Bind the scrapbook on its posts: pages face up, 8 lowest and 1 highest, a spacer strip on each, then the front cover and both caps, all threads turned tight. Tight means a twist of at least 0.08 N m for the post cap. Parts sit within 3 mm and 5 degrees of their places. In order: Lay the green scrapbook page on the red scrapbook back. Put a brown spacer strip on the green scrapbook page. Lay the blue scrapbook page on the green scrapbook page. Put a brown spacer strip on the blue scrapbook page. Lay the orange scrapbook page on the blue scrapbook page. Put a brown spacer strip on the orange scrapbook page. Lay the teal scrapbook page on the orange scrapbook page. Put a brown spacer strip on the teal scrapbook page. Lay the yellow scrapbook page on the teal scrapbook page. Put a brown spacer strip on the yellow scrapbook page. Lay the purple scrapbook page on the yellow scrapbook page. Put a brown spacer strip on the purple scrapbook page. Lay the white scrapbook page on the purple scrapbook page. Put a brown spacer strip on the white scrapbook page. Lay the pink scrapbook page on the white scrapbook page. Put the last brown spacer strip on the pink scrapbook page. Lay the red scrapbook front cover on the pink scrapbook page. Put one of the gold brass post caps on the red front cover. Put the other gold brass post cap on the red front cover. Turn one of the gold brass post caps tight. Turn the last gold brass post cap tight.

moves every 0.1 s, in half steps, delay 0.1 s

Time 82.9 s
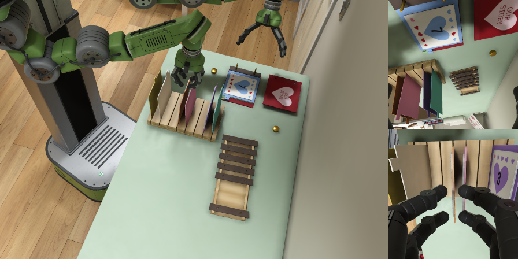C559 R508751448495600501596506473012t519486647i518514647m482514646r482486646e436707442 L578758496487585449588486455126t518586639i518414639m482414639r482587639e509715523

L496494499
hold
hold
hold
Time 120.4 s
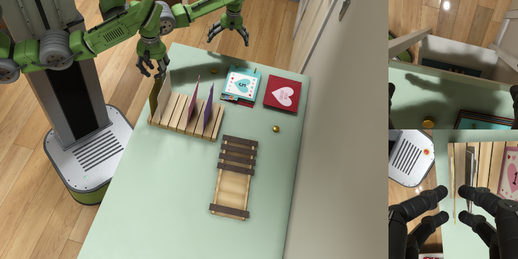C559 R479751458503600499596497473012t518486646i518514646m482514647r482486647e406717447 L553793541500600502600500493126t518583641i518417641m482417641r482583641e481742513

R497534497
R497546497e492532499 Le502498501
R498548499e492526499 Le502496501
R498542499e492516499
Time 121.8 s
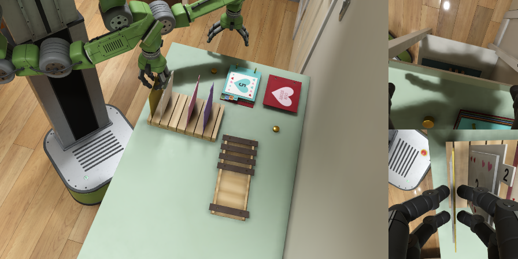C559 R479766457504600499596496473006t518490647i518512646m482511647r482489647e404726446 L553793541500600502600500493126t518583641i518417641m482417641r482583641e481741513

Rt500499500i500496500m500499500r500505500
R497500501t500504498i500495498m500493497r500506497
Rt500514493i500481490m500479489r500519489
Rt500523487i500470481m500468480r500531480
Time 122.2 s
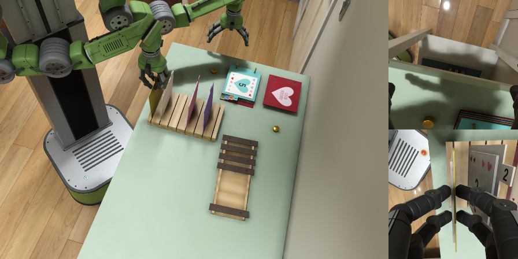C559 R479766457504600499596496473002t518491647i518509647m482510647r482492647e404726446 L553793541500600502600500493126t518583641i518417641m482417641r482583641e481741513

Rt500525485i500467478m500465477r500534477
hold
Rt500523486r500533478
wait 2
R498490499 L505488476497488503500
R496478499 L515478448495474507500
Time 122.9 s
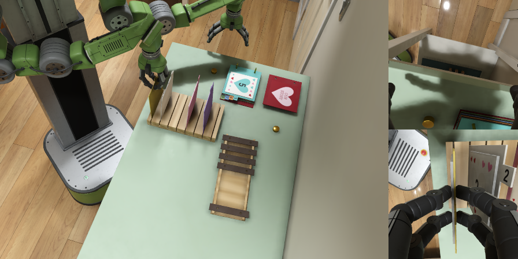C559 R479766457504600499596496473000t518494646i518508645m482508646r482493646e404726446 L553793541500600502600500493126t518583641i518417641m482417641r482583641e481741513

R494464493 L524466417494458511500
R491456484 L528460395493446514500
R484464458 L528458385493440519500e551444472
R476482431 L524460383495438519500
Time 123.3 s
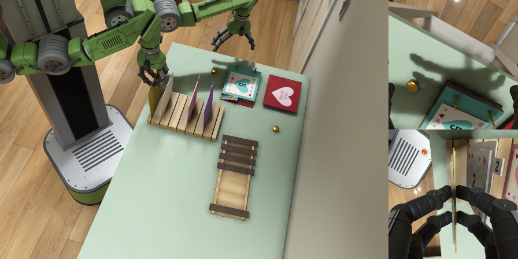C559 R479759456504600499596496473000t518494646i518508645m482508646r482493646e403721445 L558787524492600497597508523126t518583641i518417641m482417641r482583641e488733509

R472492415 L521462380496436518500
R469498405e481514470 L518466378497432518500
R470498403 L513470379499430521500e542452462
R476498404500502500500 L509474378501430522500e538472461
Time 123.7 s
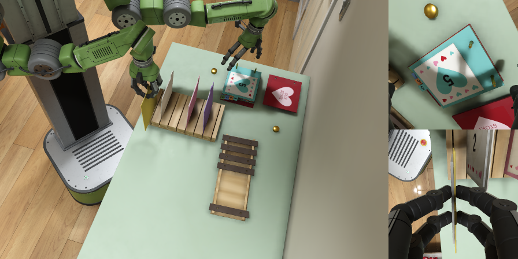C559 R474757438504600500596496473000t518494646i518508645m482508646r482493646e398722439 L563779498482598488573522565126t518583641i518417641m482417641r482583641e498720502

R501494404501510503500 L505480378502430522500e531486458
R533490406502522501500e525488479 L503484377505428521500e527494457
R563484412503534499500e567466457 L499490376505426521500e521494455
R585482421504544500500e588458454 L496496375506426524500
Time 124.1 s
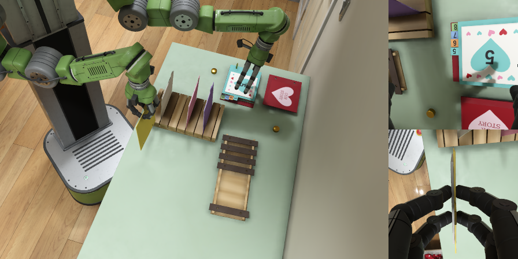C559 R474756417504600501594496465000t518494646i518508645m482508646r482493646e401721432 L565775470474594479526528593126t518583641i518417641m482417641r482583641e504716492

R594482441505546493500 L490500377506426524500
R586490464502540488500 L486506377507424522500
R554496482499526491500 L481512380507424522500
R521496495498510493500 L479514379506424524500
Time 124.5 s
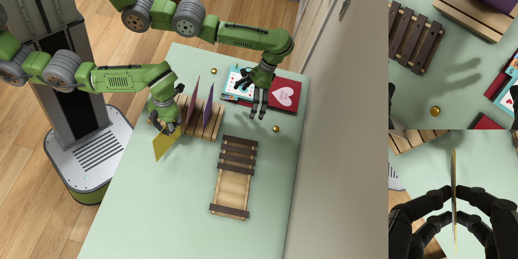C559 R494754403507600503578497438000t518494646i518508645m482508646r482493646e418713423 L564776442472591469468521592126t518583641i518417641m482417641r482583641e506712482

L476520380504424523500
L474528381505424521500
L472538385503426520500
R499500502 L474542388501432520500
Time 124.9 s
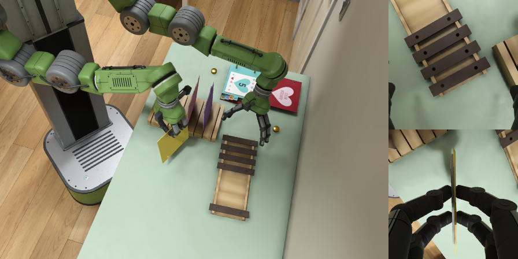C559 R497753402509600502575494434000t518494646i518508645m482508646r482493646e420713423 L560780415477588459420507560126t518583641i518417641m482417641r482583641e504711472

L473544394498446510500
L475542405497464501500
L480530439499480497500
L490514471
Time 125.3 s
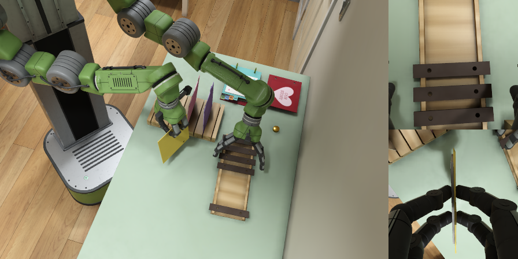C559 R497754402510600502575494434000t518494646i518508645m482508646r482493646e420713423 L555790391485587452403497525126t518583641i518417641m482417641r482583641e500715462

L495506492500498496500
hold
hold
hold
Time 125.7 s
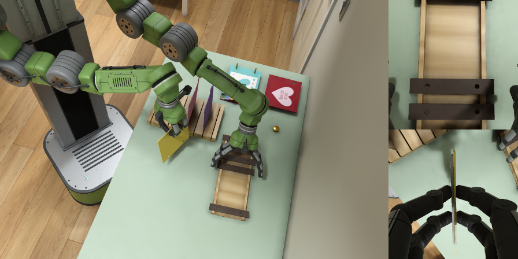C559 R497754403510600502575494434000t518494646i518508645m482508646r482493646e420713423 L554792387489587452402499521126t518583641i518417641m482417641r482583641e499716460

L497498501
hold
L497504501498498499500
L497514503
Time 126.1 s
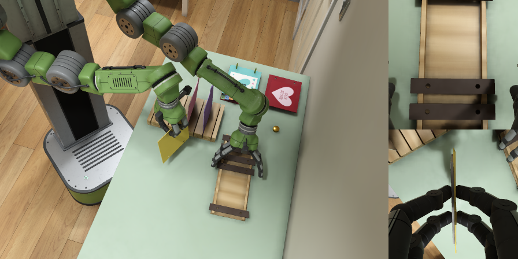C559 R497754402510600502575494434000t518494646i518508645m482508646r482493646e420713423 L554792387489587452402499521126t518583641i518417641m482417641r482583641e499716460

L496526505
L497532503
L497532501t500496503i500504503m500505503r500495503
L497518501t500490505i500509505m500510505r500490505
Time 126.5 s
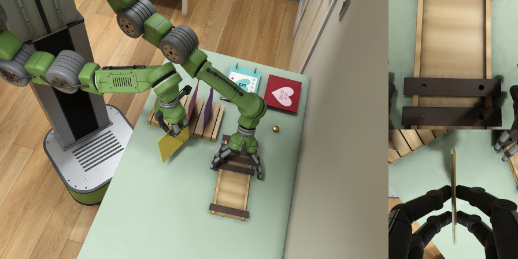C559 R497754402510600502575494434000t518494646i518508645m482508646r482493646e420713423 L554799387489587451402499520126t518583641i518417641m482417641r482583641e500719460

L496508500t500498501i500503502m500504502r500496502
Lt500496501i500508503m500509503r500491503e489536507
Lt500500501i500503502m500498500r500498502e489534507
Lm500497499r500503499e492528505
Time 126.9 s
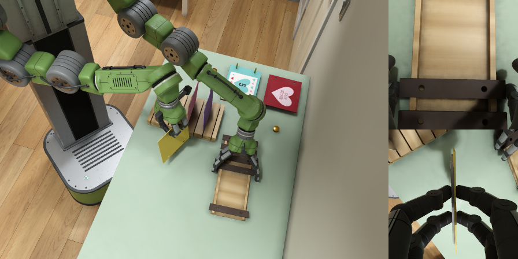C559 R497754402510600502575494434000t518494646i518508645m482508646r482493646e420713423 L554801387490587451402500520126t518577644i518425645m482424645r482575645e500721460

Lt500498502i500502501e492524505
Li500505502m500504502r500497502e492524505
Lt500494502i500511503m500510504r500489504e492524505
Lt500492502i500515503m500515505r500485505
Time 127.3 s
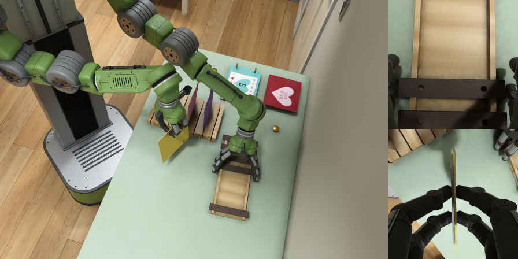C559 R497754402510600502575494434000t518494646i518508645m482508646r482493646e420713423 L554801387490587451402500520126t518575647i518429647m482423645r482577645e500721460

Lt500491502i500515503m500515505r500484505
Lt500494502i500510502m500515505r500485505
Li500506501m500515505
hold
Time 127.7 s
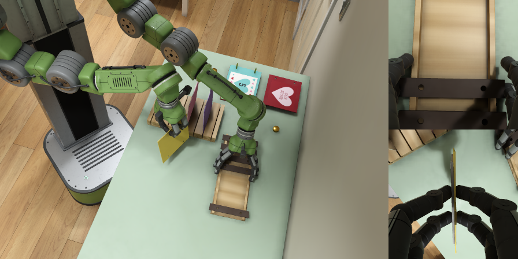C559 R497754402510600502575494434000t518494646i518508645m482508646r482493646e420713423 L554801387490587451402500520105t518565649i518444651m482425646r482574646e500721460

Lt500499500
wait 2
Lt500506497i500484496m500506501r500495500
Lm500507501
Lm500508501r500494500
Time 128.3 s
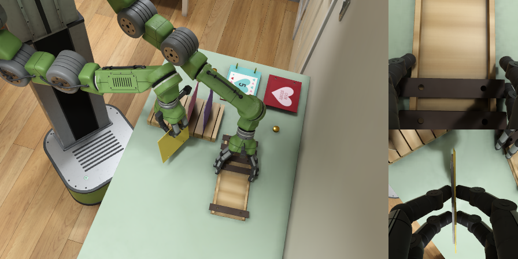C559 R497754402510600502575494434000t518494646i518508645m482508646r482493646e420713423 L554801387490587451402500520106t518565649i518443650m482425645r482574646e500721460

Lm500509502r500493501
Lm500509503r500491502
Lm500509503r500491503
Lm500510504r500490504
L495496502m500511504r500489504
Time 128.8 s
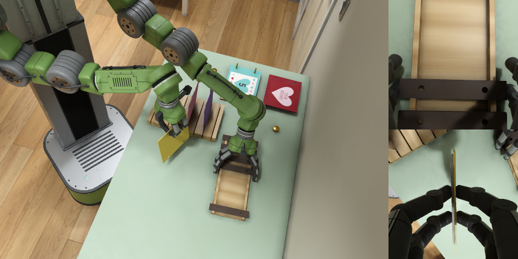C559 R497754402510600502575494434000t518494646i518508645m482508646r482493646e420713423 L554801387490587451402500520124t518570646i518431647m482426645r482574644e500721460

Lr500488505
Lm500512504r500487505
Lm500513504r500486505
Lm500514505
L497496501m500515505r500485505
L497488501m500516505r500484505
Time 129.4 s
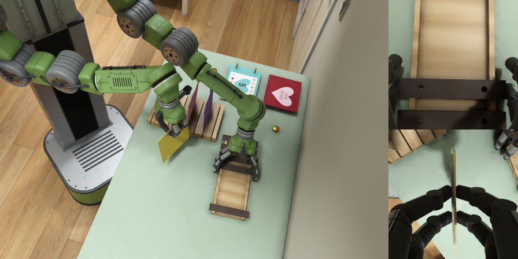C559 R497754402510600502575494434000t518494646i518508645m482508646r482493646e420713423 L554801387490587451402500520124t518570646i518431647m482426645r482574645e500721460

L496476505501502498500e494506504
L502460518501512496500m500517505r500483505e498508510
Re503498497 L508444535505528493500m500518505r500482505e512498509
L518442560511550489500m500519505r500481505
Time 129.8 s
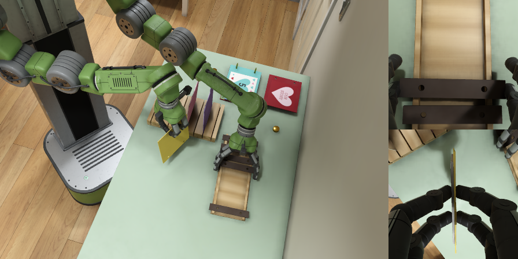C559 R497754402510600502575494434000t518494646i518508645m482508646r482493646e420713423 L554796389489587452403501524124t518570646i518430647m482426645r482574645e499722461

L527450583514568486500
L529456594514578486500m500520505r500480505
L526460602511582487500m500521506r500479505
L521464604509582488500m500522506
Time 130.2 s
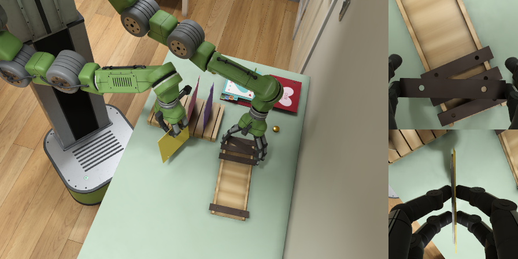C559 R497754402510600502575494434000t518494646i518508645m482508646r482493646e420713423 L559786405479592467424506565124t518570646i518430647m482426645r482574645e506715463

L519466603508582490500r500478505
L517472604507582492500m500523506r500478505
L516476606505582491500m500524506r500477505
L513480607505584493500m500525506
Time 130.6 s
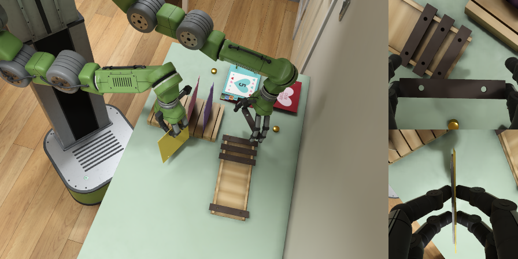C559 R497754402510600502575494434000t518494646i518508645m482508646r482493646e420713423 L565779428472595487476506597124t518570646i518430647m482426645r482573645e512709468

L510484606506584496500m500526506r500476506
L510488606505582498500m500527506
L508494605507582498500r500475506
L508498605509582499500m500528506r500474506
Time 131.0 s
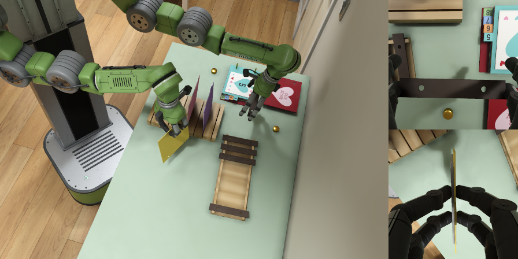C559 R497754402510600502575494434000t518494646i518508645m482508646r482493646e420713423 L568777451474596506537504593124t518570646i518430647m482426645r482573645e511713474

L505502602511582500500m500528506r500473506e478540526
L503508601513582500500m500529506r500472506e469544527
L501514601515582501500
L500520598518580503500m500530506r500471506
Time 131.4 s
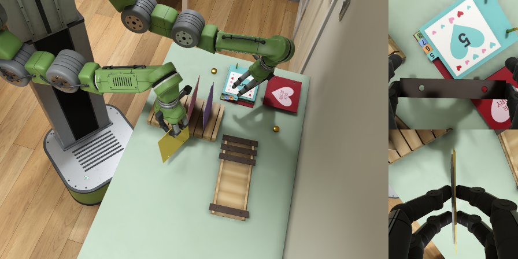C559 R497753402510600502575494434000t518494646i518508645m482508646r482493646e420712423 L570777474485596526584498555124t518570646i518430647m482427645r482574645e505722480

L499524594522580504500m500531506r500470506
L497532588524578505500
L495534581524570505500m500532506r500469506
L495526558518550503500r500468506
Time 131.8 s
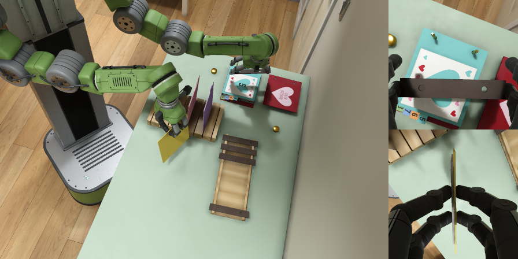C559 R497754402510600502575494434000t518494646i518508645m482508646r482493646e420713423 L571783495503590543600497498124t518570646i518430647m482427645r482574645e495740486

L496514533511528500500m500533506
Rt500522487i500467478 L497506514504512500500m500534506r500467506
L496502505502504501500r500466506
Lm500535506
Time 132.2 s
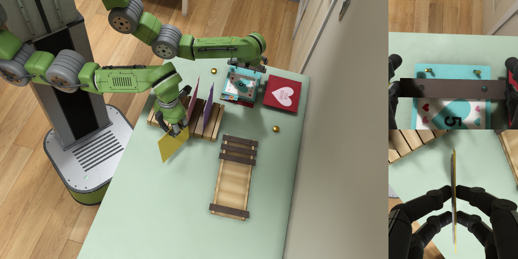C559 R497754402510600502575494434000t518494646i518508645m482508646r482493646e420713423 L571787503513587548596500473124t518570646i518430647m482427645r482573645e488747489

Lr500465506
Lm500536506
Lm500537506r500464506
L498498499r500463506
Lm500538506
Lr500462506
L498498499m500539505r500461506
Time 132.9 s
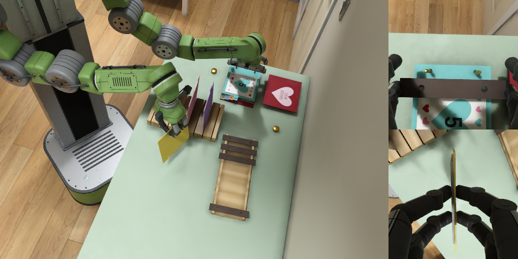C559 R497754402510600502575494434000t518494646i518508645m482508646r482493646e420713423 L571787503513587548596501473124t518570646i518430647m482427646r482573645e488747489

hold
Lm500540505r500460506
Lr500459506
L498498506m500540505
L501500515m500541505r500458506
L502502522501500498500r500457506
L505506526m500542505
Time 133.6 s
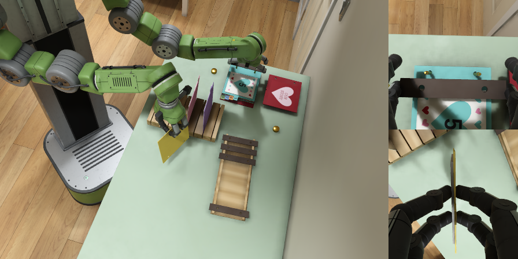C559 R497754402510600502575494434000t518494646i518508645m482508646r482493646e420713423 L571787505513587548596501472124t518570647i518430647m482428646r482574645e488747490

L502510522r500456506
L500512511
L499514504m500543505r500455506
L497516501r500454505
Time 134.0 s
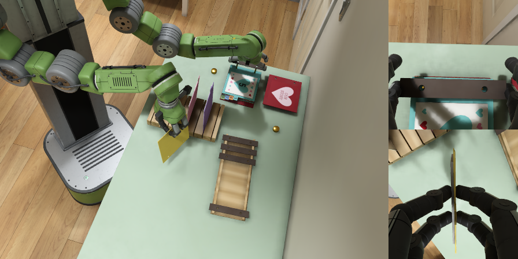C559 R497754403510600502575494434000t518494646i518508645m482508646r482493646e420713423 L573790509514586549596500473124t518570647i518430647m482428646r482573645e489748491

L496522500m500544505
L496528499
L498528499t500506499i500494499m500539508r500460508
L497520501t500512496i500488496m500531507r500467507
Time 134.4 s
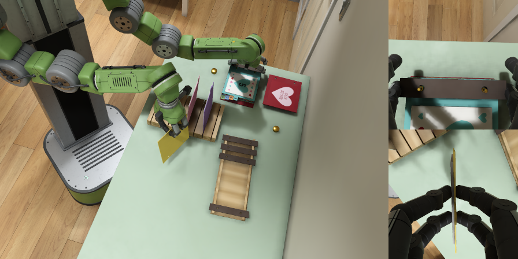C559 R497754402510600502575494434000t518494646i518508645m482508646r482493646e420713423 L573795509514586549596500473124t518570647i518430647m482428646r482573645e488749491

L497510501t500516492i500484492m500523505r500476505
Lt500513492i500487492m500519503r500481503
Lm500516503r500484503
Lt500502498m500513502r500487502
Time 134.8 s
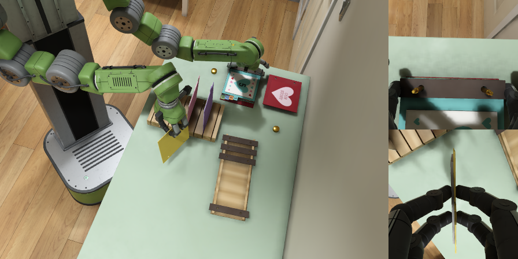C559 R497754402510600502575494434000t518494646i518508645m482508646r482493646e420713423 L573798509514586549596500473126t518586640i518416640m482426645r482573645e488749491

Li500499499m500511502r500490502
Lm500508502r500493502
Lm500505502r500496502
Lm500502501r500499501
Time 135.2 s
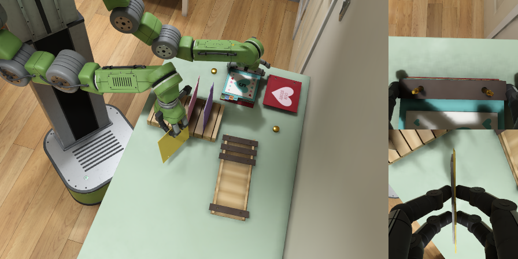C559 R497754402510600502575494434000t518494646i518508645m482508646r482493646e420713423 L573798509514586549596500473126t518588637i518412638m482426644r482574644e488749491

Lm500499500r500501500
Lm500497499r500503499
Lm500495498r500505498
Lm500493497r500507497
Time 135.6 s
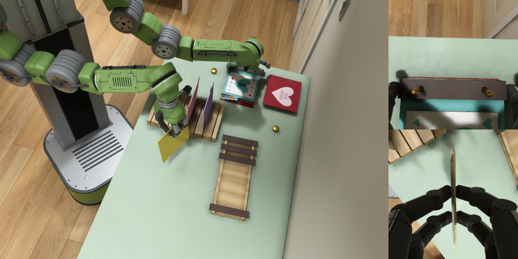C559 R497754402510600502575494434000t518494646i518508645m482508646r482493646e420713423 L573798509514586549596500473126t518588637i518412638m482424643r482577643e488749491

Lm500491496r500509496
Lm500492496r500508496
R513488500505508491500 L497490501
R533474502511518481500 L498478499t500499501m500499499r500501499
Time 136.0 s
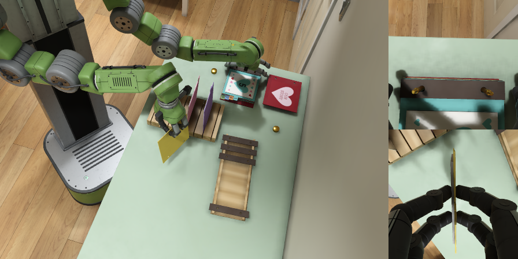C559 R498753403510599503575494434000t518494646i518508645m482508646r482493646e420713423 L573798509514586549596500472126t518588637i518412638m482414639r482586639e488749491

R564460500522528470500 L495454490490504503500t500498501i500503501m500503501r500496502
R590448499535536464500 L493428474478508507500t500500501i500499500m500499499r500499500
R604444501549542467500 L490412453459514512500t500499501i500502501m500500501r500498501
R609450506557542474500 L488404436442520517500t500496502i500506503m500505503r500494503
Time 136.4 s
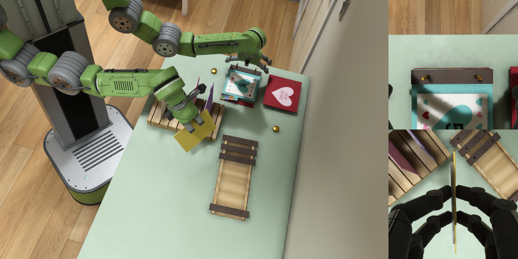C559 R515744403533593518556496417000t518494646i518508645m482508646r482493646e423710419 L572787504513592538595500468126t518587638i518413638m482414639r482585640e488747492

R606458518561542484500 L487400427434524518500t500499501i500501501m500500501r500501500
R600468535566542495500 L487400425432524517500
R585482557570542502500 L486400424431524515500
R569494579571542509500e540502500 L484400423427524511500
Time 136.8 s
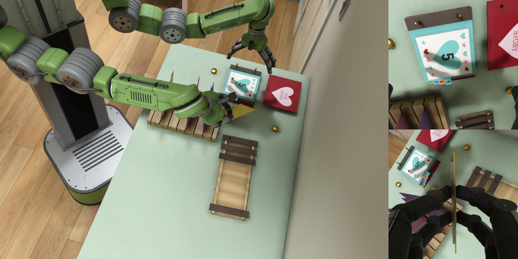C559 R538736410549575545529535411000t518494646i518508645m482508646r482493646e434697411 L570767487504599490588491454126t518586640i518414639m482414640r482585640e494734496

R549506597567538516500 L484412434435520508500
R533518613562532517500e518550532 L487430448449516505500e510448519
R517526615553524513500 L491458467467510503500
R503530612541516509500 L495482485
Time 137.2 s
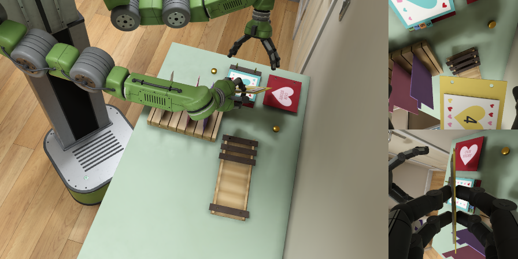C559 R549739432555555563501575434000t518494646i518508645m482508646r482493646e440700414 L567750473496587450582475449126t518586640i518414639m482414640r482586640e496720501

R496520584526510503500
R495510547515504501500 L496496500
R496502518
hold
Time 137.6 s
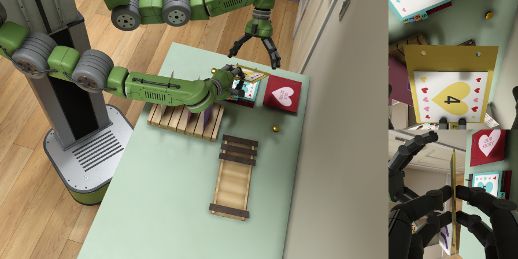C559 R550742447557546568494585448000t518494646i518508645m482508646r482493646e438711422 L567749472495585448582473449126t518586640i518414639m482414640r482586640e496718501

hold
hold
R495496502
hold
L496502499
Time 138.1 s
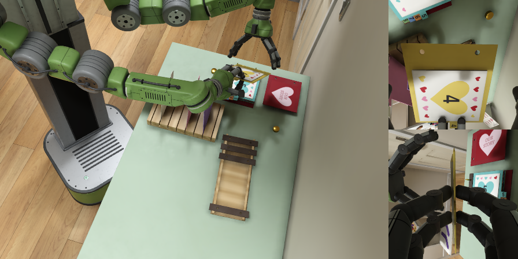C559 R550742447557546568494585448000t518494646i518508645m482508646r482493646e438711422 L567749472495585448582473449126t518586640i518414639m482414640r482586640e496718502

L493512495499500502500
L491522490
L491532484499502502500
R496498500 L492532482t500495503i500504503m500505503r500496503
